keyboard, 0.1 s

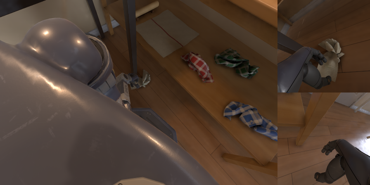R 512 601 -243, -17 99 2, 98 17 -12, 62, tips 15 8 124, 24 85 125, 6 85 125, -10 40 66, -21 39 60. L -37 812 409, 1 100 -5, -50 -4 -87, 41, tips 15 -20 124, 23 -75 125, 6 -75 125, -10 -40 66, -22 -39 60. Base. Head 44 68. Camera 925, 0 93 37, 100 0 0

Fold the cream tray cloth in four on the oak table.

L> a4 f9 w3 i1 x1
